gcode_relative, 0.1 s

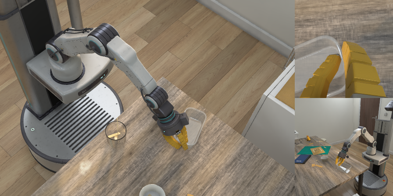R 684 38 38, 59 3 -81, 17 -98 8, 10. Camera 963 -541 1352, -34 41 -85, 74 67 4

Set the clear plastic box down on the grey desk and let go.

G91 G1 X-0.7 Y5.7 Z-0.6 A0.7 B0.3 C-0.5 S1.4
